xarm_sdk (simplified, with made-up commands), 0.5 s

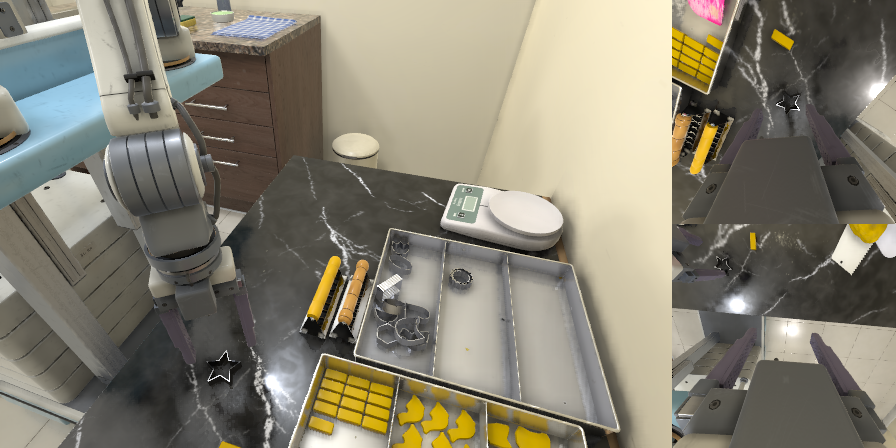R 524 -430 243, 0 0 -100, 0 -100 0, 80. L 628 -244 69, 5 -7 -100, -81 -58 0, 64. Camera 836 -427 473, -22 73 -65, 96 29 1
right.set_servo_cartesian([523.6, -430.2, 243.2, 180.0, 0.0, 0.0])
right.set_gripper_position(850)
left.set_servo_cartesian([628.3, -243.7, 69.1, -179.8, -5.2, -54.5])
left.set_gripper_position(675)

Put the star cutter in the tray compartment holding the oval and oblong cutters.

left.set_servo_cartesian([621.1, -250.4, 53.2, -180.1, -5.0, -55.5])
